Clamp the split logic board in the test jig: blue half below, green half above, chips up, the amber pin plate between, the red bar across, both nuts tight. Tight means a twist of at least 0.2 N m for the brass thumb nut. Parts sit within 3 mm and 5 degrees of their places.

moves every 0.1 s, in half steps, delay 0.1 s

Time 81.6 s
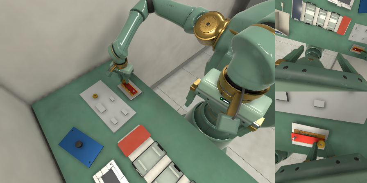C555 R474654373501600503421499561026e509577430 L538586284501600500432501573110e599536244

R500500498498620500500
R500500498500620500500
R500500498500620500500
R500500498500620500500
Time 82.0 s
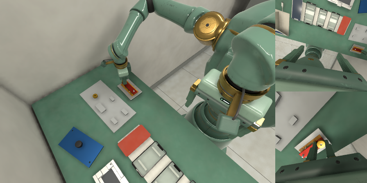C555 R473654371502600501498499600025e509576430 L538586284501600500431501573110e599536244

R500500498500620502500
R500500498500618502500
R500500498498618500500
R500500498498612500500e502508504
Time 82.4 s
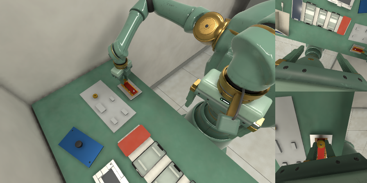C555 R472654371502600499576499565025e509575430 L538586284501600500431501573110e599536244

R500500500500570500500
R500500500500526500500
hold
hold
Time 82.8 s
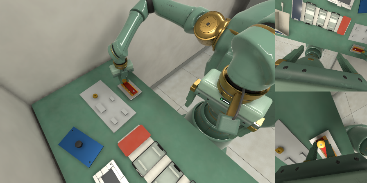C555 R471654371502600499593499538025e509577430 L538586284501600500431501573110e599536244

R500500500500460500515
R500500500500418500507
R500500500500394500500
R502500500500386500500
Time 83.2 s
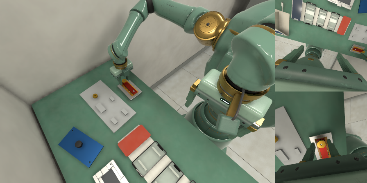C555 R472655371502600500563499578032e509577430 L537586284501600500431501573110e599536244

R502500500500382500500
R500498500500380500500
R500498500500380500500
R502498500500380500500
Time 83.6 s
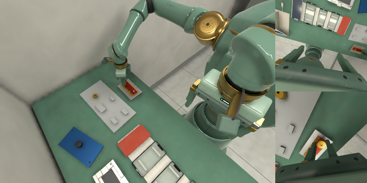C555 R473655371502600501480499598032e509577430 L538586284501600500432501573110e599536244

R502498500500380500500
R500498502500382500500
R500500502500382500500
R500500500500380500500
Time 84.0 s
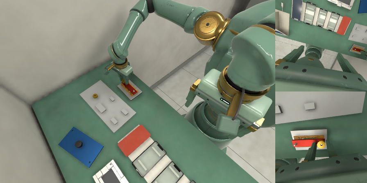C555 R474655373500600502411499546032e510576430 L538586284501600500432501573110e599536244

R500498498500380500500
R502498500500380500500
R502500500500380500500
R502500500500382500500
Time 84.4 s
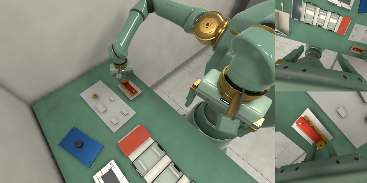C555 R473654374499600501409499459032e509576430 L538586284501600500432501573110e599536244

R500500500500382500500
R500500502500380500500
R500498502500380502500
R502498500500382502500e502506504
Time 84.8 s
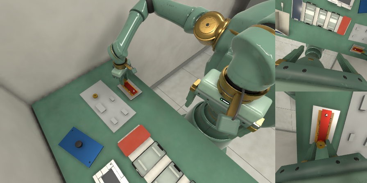C555 R471655374498600500475499403032e509576430 L537586284501600500432501573110e599536244

R502498500500392500500
R500498500500414500483
R500500500500470500500
R502500498498528500500
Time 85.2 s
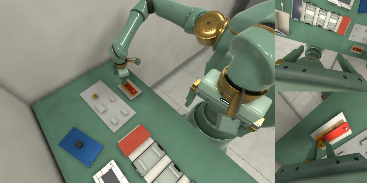C555 R470654374498600499531499405026e510577430 L537586284501600500432501573110e599536244

R500500498500576500500
R500500498500606500500
R500500498498618500500
R500500498498620500500
